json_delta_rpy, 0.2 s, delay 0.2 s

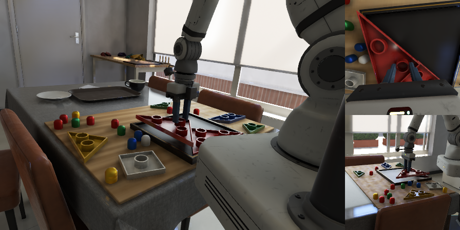R 447 128 80, 0 0 -100, 42 -91 0, 36. Camera -200 398 321, 89 -33 -32, -32 -94 9

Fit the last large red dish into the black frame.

{"arm": {"position": {"x": -0.4, "y": -0.1, "z": -0.8}, "grip": 0.23}}
